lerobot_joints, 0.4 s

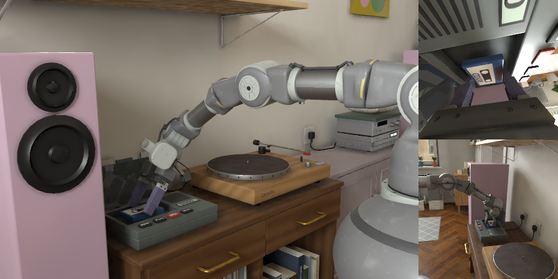R joints -51 83 -7 40 -130 -64 68, 380 591 65, -43 42 -80, -70 -71 0, 63. Torso joints 24. Camera -705 370 465, 98 3 -20, 3 -100 -1
{"j1.pos": -50.5, "j2.pos": 83.4, "j3.pos": -6.9, "j4.pos": 40.3, "j5.pos": -129.8, "j6.pos": -64.1, "j7.pos": 68.3, "grip.pos": 67, "t1.pos": 24.3}

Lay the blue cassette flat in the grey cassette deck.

{"j1.pos": -50.4, "j2.pos": 85.6, "j3.pos": -7.1, "j4.pos": 37.9, "j5.pos": -129.6, "j6.pos": -64.2, "j7.pos": 68.5, "grip.pos": 77, "t1.pos": 24.4}
